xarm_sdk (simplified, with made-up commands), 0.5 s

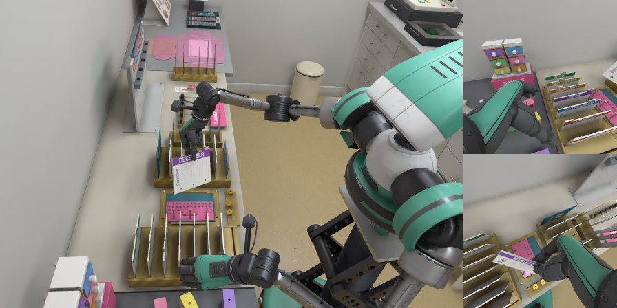R 554 -256 208, -7 52 -85, 47 -73 -49, 0, tips 14 38 125, 24 49 125, 5 54 124, -10 43 55, -22 42 50. L 547 115 170, 0 -56 -83, -100 0 -1, 96, tips 15 12 123, 21 -106 124, 4 -106 125, -13 -107 122, -28 -104 102. Base. Camera 640 632 1001, -18 -73 -65, -98 16 9
right.set_servo_cartesian([553.9, -256.1, 207.8, -149.8, -11.2, 26.1])
right.set_gripper_position(0)
right.move_thumb(13.5, 38.2, 124.5)
right.move_index(24.2, 49.1, 125.2)
right.move_middle(5.3, 53.7, 124.2)
right.move_ring(-9.9, 43.3, 55.5)
right.move_little(-21.8, 41.8, 50.4)
left.set_servo_cartesian([547.5, 114.5, 170.0, -179.5, -33.9, -90.4])
left.set_gripper_position(850)
left.move_thumb(15.0, 12.0, 123.1)
left.move_index(21.1, -105.7, 124.2)
left.move_middle(4.0, -106.2, 125.3)
left.move_ring(-12.6, -106.9, 121.5)
left.move_little(-28.1, -104.4, 102.2)
base.move(0.0, 0.0, 0.0)

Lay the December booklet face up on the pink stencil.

right.set_servo_cartesian([553.3, -257.1, 171.1, -136.5, -5.6, 6.7])
right.move_thumb(17.7, 58.3, 116.6)
right.move_index(22.6, 44.7, 123.2)
right.move_middle(5.1, 45.9, 120.2)
right.move_ring(-10.3, 42.8, 55.6)
right.move_little(-21.4, 41.8, 50.4)
left.set_servo_cartesian([547.2, 114.2, 170.5, -179.5, -33.9, -90.4])
base.move(-0.1, 0.1, 0.0)
